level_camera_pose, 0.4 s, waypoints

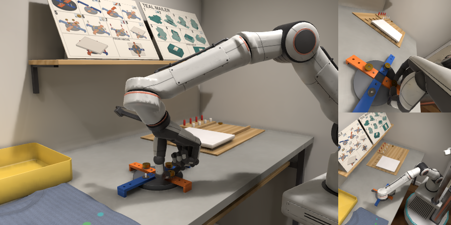R 11 333 774, 0 100 0, 67 0 74, 10, tips 24 44 155, 25 86 157, 9 63 99, -14 58 88, -31 58 79. Base. Camera 358, 0 18 98, 100 0 0
R503583443500600500567500574010t500500500i500500500m500500500r500500500l500500500 B500500500

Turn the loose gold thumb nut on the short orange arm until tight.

R502583444500600500567500574014t489498500i510503500l500500499
